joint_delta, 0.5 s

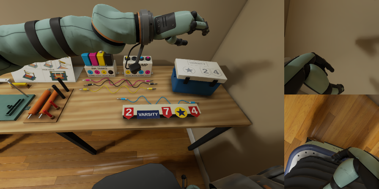R joints -13 6 3 34 87 -40 51, 57 -211 403, 35 82 -45, -28 -37 -89, 81, tips 13 -10 103, 18 89 104, 3 90 105. L joints 106 34 -68 99 -7 9 70, 383 -221 1246, 26 -86 -44, 54 50 -68, 22, tips 13 -15 104, 13 -63 105, 5 -37 62. Torso joints 229. Base. Head -15 42. Camera 146 -22 1349, 62 -19 -76, -25 -97 4

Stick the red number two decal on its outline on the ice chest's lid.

R500500500499501500499500t500500500i500500500m500500500 L476471471482010995356500t500500500i500500500m500500500
